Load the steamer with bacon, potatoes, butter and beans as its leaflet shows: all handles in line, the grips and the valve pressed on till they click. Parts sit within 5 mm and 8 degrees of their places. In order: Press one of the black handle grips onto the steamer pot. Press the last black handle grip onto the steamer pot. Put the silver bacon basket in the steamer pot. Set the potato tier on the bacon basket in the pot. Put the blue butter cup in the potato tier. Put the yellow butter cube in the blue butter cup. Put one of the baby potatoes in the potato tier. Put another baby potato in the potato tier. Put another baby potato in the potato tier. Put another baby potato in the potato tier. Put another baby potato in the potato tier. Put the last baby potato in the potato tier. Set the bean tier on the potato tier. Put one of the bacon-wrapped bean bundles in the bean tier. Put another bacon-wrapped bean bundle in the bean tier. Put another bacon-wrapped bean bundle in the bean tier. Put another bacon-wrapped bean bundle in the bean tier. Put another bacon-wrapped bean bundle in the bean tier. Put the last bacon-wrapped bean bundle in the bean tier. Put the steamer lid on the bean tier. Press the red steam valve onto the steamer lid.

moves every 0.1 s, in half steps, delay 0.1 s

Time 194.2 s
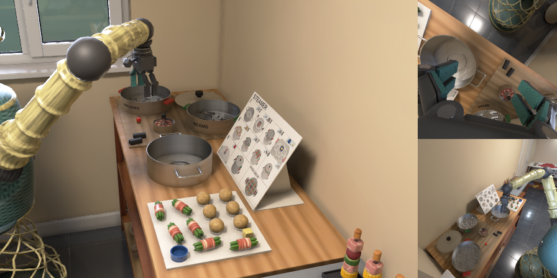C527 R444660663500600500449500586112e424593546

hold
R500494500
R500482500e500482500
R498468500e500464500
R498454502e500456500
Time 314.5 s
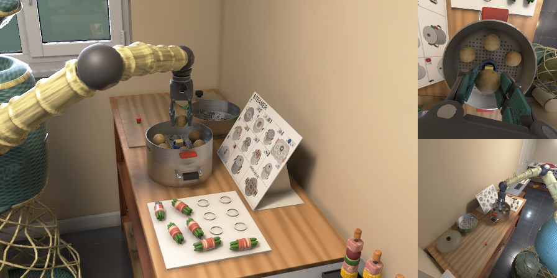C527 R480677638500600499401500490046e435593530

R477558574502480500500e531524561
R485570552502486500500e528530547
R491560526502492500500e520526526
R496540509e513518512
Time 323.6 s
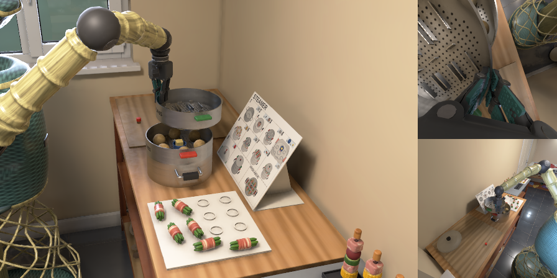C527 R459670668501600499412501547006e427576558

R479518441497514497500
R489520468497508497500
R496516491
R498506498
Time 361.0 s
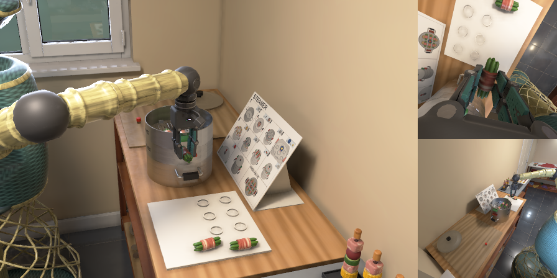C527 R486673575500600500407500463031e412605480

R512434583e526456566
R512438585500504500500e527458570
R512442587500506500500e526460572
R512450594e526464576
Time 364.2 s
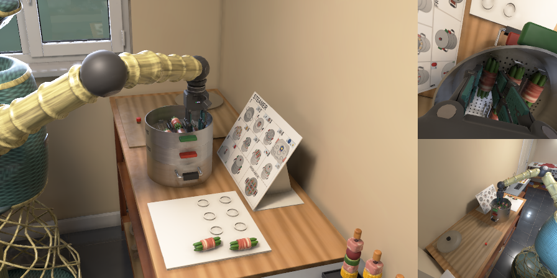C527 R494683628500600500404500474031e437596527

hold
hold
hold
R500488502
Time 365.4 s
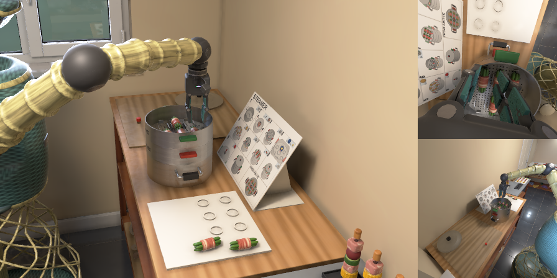C527 R495664614500600500400500492037e428590516

R510524402498538500500e468510437
R509532400498538500500e471514439
R509536400498536500500e471516441
R510542402500536500500e471518443
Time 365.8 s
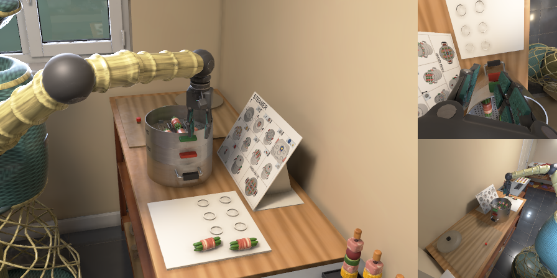C527 R497669592500600500402500521048e421592502

R510544404500538500500e474520446
R511544406498536500500e475522448
R511546406498536500500e475524450
R510550404500536500500e474526452
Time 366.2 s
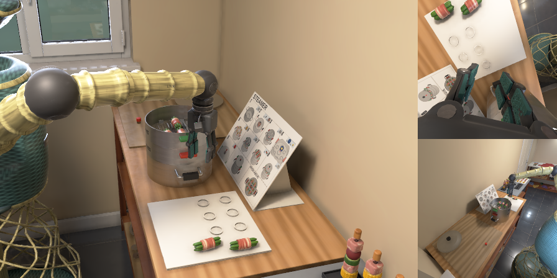C527 R500678571500600500412500547048e415597489

R508550404500536500500e474526454
R509550406498536500500e476528456
R509550408498536500500e479528459
R509554408498534500500e480530461
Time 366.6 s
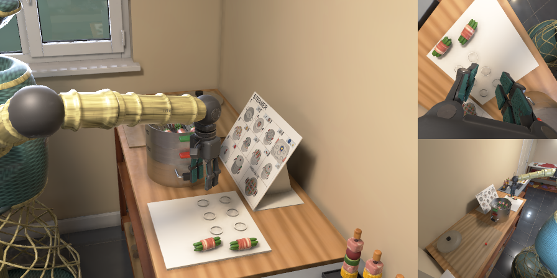C527 R502689550500600501428500569048e409603479

R510556410500534500500e480530465
R509558416500532498500e483530469
R509560425498530498500e488530474
R504552444498522500500
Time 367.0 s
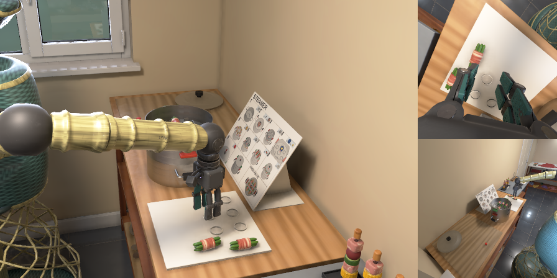C527 R504702530500600501448499586048e405610471

R503538467498512500500
R501522485498506498500
R500510498
R498502502500500500500
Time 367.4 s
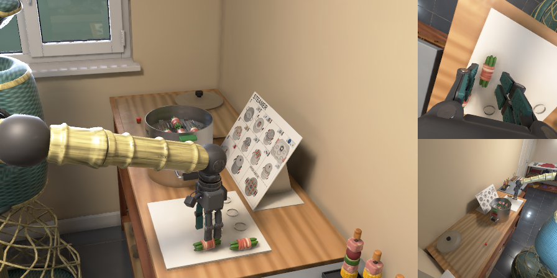C527 R505711521500600500459500591048e404614468

R500500502
hold
hold
hold
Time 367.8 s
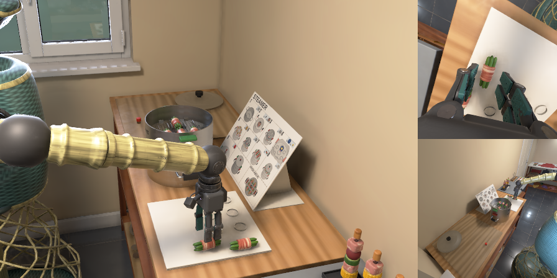C527 R505712521500600500459500591048e405614468

R498510502
R500522500500502500500
R500534500
R500538500e510518498
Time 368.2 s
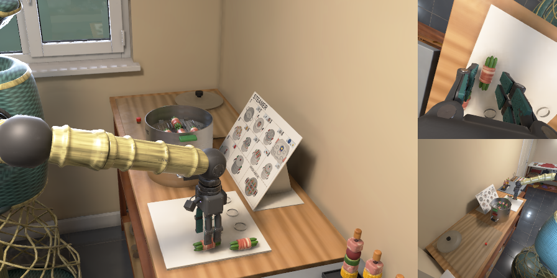C527 R505715521500600500459500591048e405615468

R500534500
R500524500
hold
R498500502
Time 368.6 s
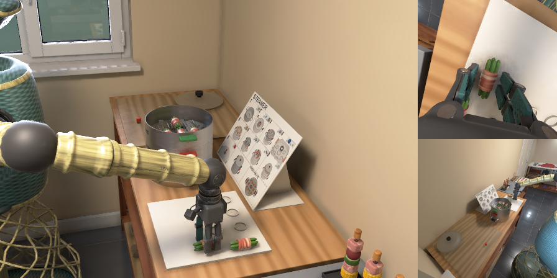C527 R505722521500600500459500591048e407618469

R498498502500500498481
hold
R500500500500500500500
hold
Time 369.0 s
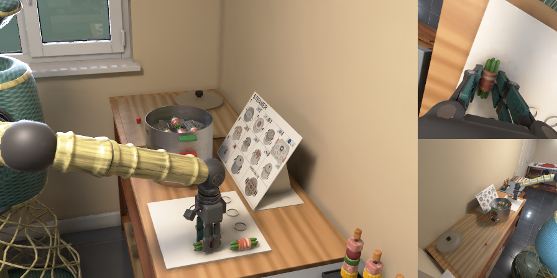C527 R505722521501600500459500591031e407617468

R500496502
R499480504
R496460509500498500500
R489436527500490500500e488480501
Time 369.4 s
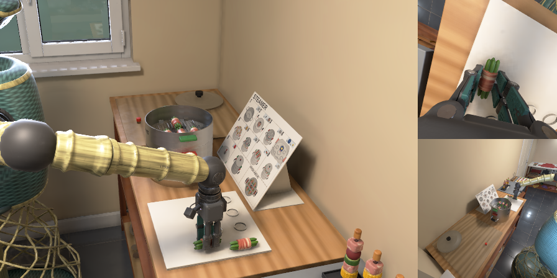C527 R505719521500600500459500591031e407617469

R483422546500484500500e489472506
R481420563500480500500e493466514
R477426572500478500500e498464519
R474430579500474500500e501466522
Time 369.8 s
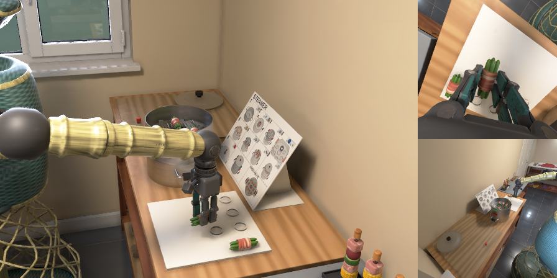C527 R501703532501600500448500586031e404611470

R472434582500474500500e503466526
R471438584500474502500e506468527
R471440586500472502500e508468529
R470442588500470500500e511468532
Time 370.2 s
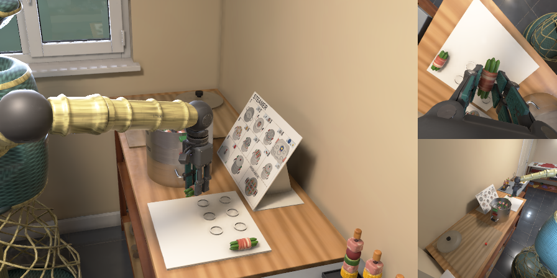C527 R495689550501600500432500573031e405603475

R472442588500472500500e511468534
R470444588500472502500e512468536
R469446586500472502500e512468538
R471446586500472500500e513468540
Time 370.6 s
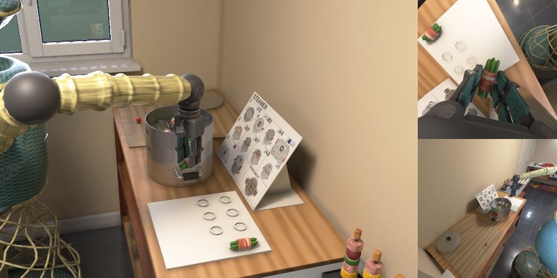C527 R489677569500600500418501557031e407596483

R472444588502472500500e513470542
R470444588502472502500e513470544
R470444588500472502500e516472548
R472444588500470500500e515472550
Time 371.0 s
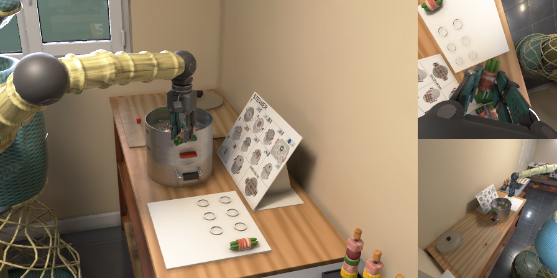C527 R482664588500600500407500538031e410588492

R472446588500470500500e513472550
R471446586502472500500e513472552
R470446588502472500500e514474554
R468452591500472500500e516478558
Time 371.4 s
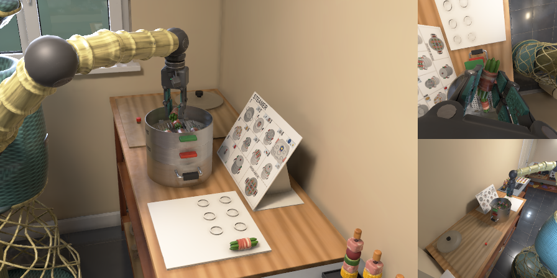C527 R476652607501600500401501517031e413582504

R469460593500470502500e519480561
R469474596500468502500e524484564
R467494597500468500500e528492566
R470526590502470500500
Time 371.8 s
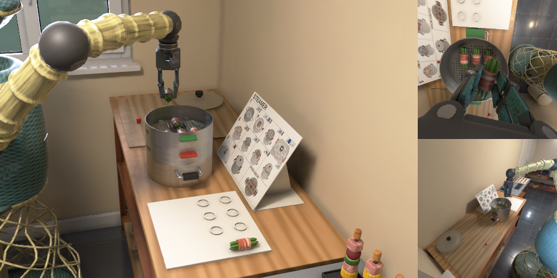C527 R469645628500600499400500493031e417577518

R473556577502474500500
R481582557502482500500
R487594537502488500500e537528529
R492600520e539536518
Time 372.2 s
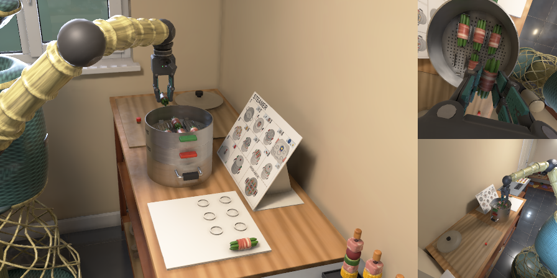C527 R464658643500600500403500476031e424578531

R496594511500496500500e532532514
R497570505
R498544502
R500522500
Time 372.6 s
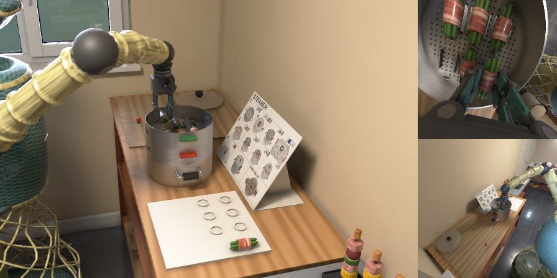C527 R463676645500600499404500473031e431585535

R500510498
hold
hold
hold
hold
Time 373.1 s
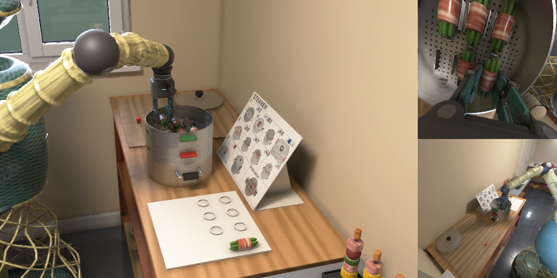C527 R463678645500600500404500473031e432586535

hold
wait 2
R500510500
R500520502502502502500
R500522502
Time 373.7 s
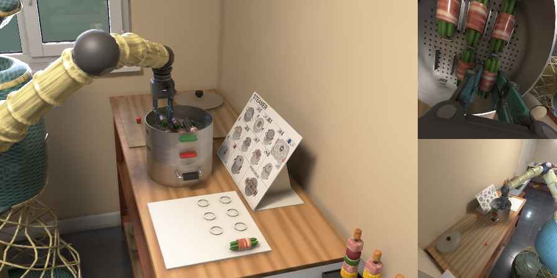C527 R463680645500600500404500473031e432586535

R500516500500500500500
R498508500
R498502500
hold
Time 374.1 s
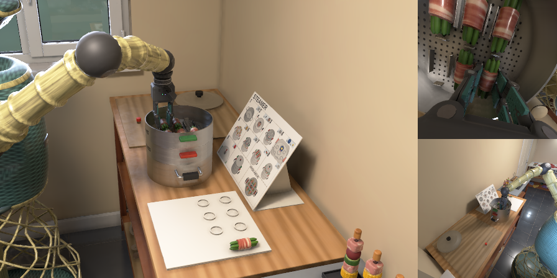C527 R463683645500600500404500474031e433587536

hold
hold
R500500500500500500506
hold
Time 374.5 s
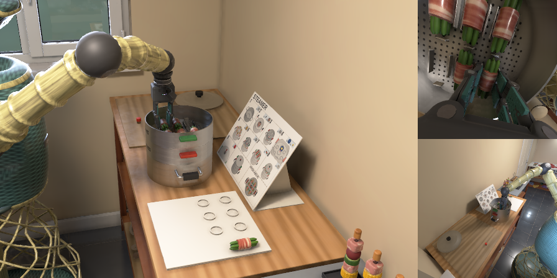C527 R463683645500600500404500474031e433587535

hold
hold
R498496502
R498480502e497498497
R500458500e490490492
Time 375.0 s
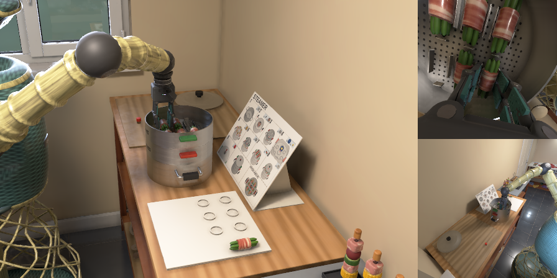C527 R463683645500600500403500474037e433587535

R505432493500502500500e481480486
R508414482500506500500e473474477
R520416461500514500500e468478464
R536430437500522500511e467484452
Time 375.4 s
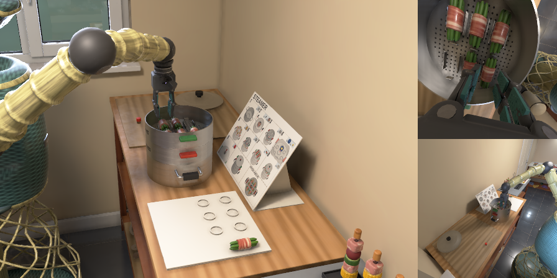C527 R464669643500600500403500476037e429583532

R546458419498530500500e471494443
R550482410498534500500e475502442
R552502407500534500500e479510441
R552514407500534500500e482514445
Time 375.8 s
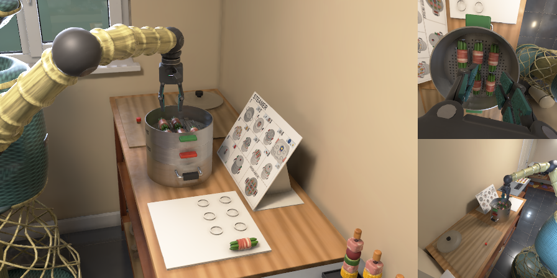C527 R474659627500600500400500497048e422582520

R552522407498532500500e485516450
R552526407498532500500e488518453
R552530409498534500500e488518453
R550530410498534498500e489520457
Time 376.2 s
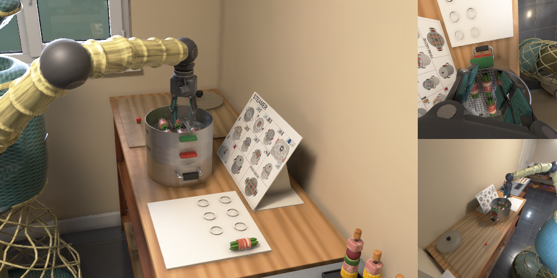C527 R485663606500600501402499522048e419585508

R550530410498532498500
R550530410500532500500
R550530410500532500500e493522465
R550532408498532498500e495524466
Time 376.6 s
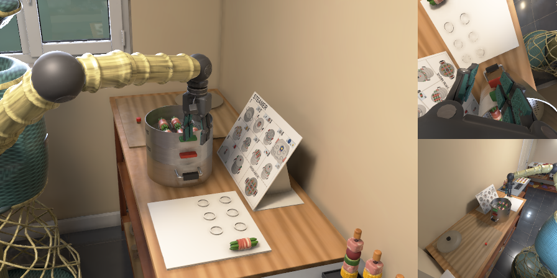C527 R496670586499600501411499546048e417590499

R550530410498534498500e496522470
R551530412500534500500e497522474
R550532410500532500500e499522478
R550532410498532498500e500524480
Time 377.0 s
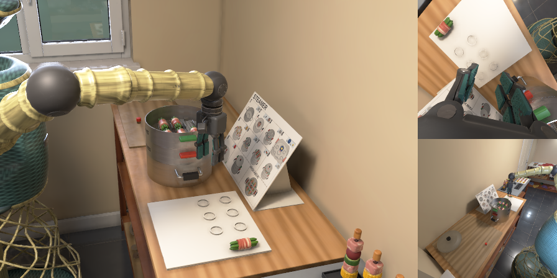C527 R507677566499600501425499566048e416595492

R551532412498532498500e505524483
R549536412498532498500e507526484
R547542414500532498500
R546550417500530500500
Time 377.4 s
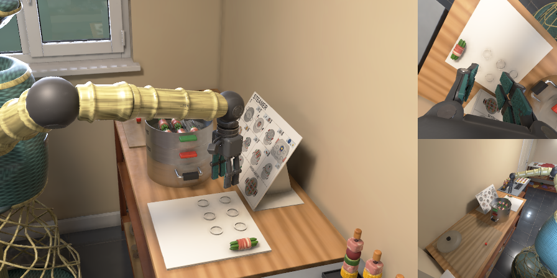C527 R518684546500600500444500583048e417601488

R545556421498528500500
R542566430498526498500e519538494
R533574444500522498500e521542492
R523578456500516498500e520538496
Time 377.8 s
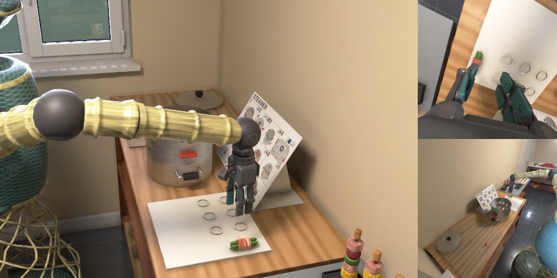C527 R528697528499600500463499593048e420608486

R513562477498510498500e514528499
R505540493e510518500
R500518502
R498508502
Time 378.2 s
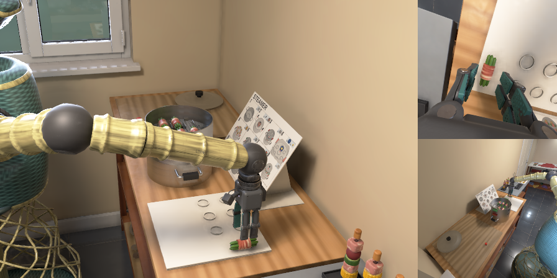C527 R532711521500600500471500596048e424615486

hold
hold
hold
R498510502
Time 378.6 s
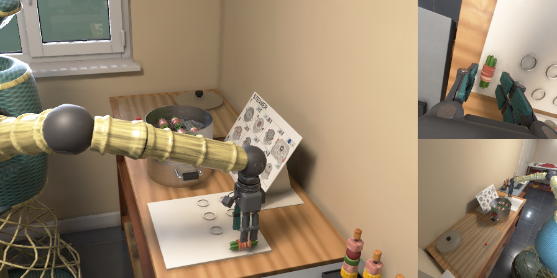C527 R532712521500600500471500596048e424615486

R498524500
R500536500
R500538500502500500500
R498532500
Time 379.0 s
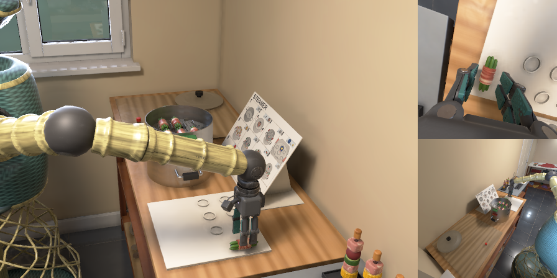C527 R532717521500600500471500596048e425617486

R498522500
R498510502
hold
hold
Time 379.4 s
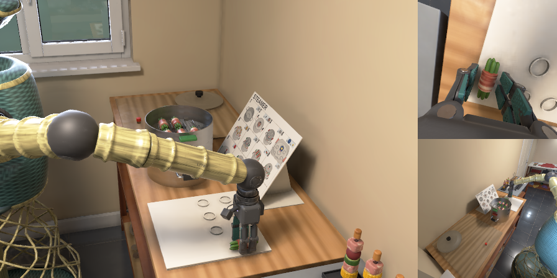C527 R532722521500600500471500596048e426619486

R500498500500500500481
hold
hold
hold
